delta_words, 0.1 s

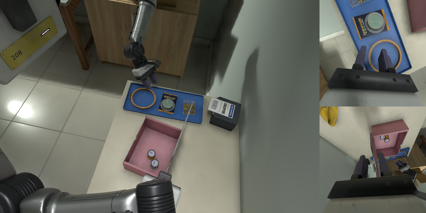R 44 598 106, 12 94 32, -93 0 36, 30. L 13 779 612, 48 77 -42, -66 0 -75, 34. Base. Camera 856, 6 85 53, 100 -7 0

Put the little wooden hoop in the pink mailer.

R right 0 L right 4 down 25 near 3 tipaway 0 close 10 B500500500
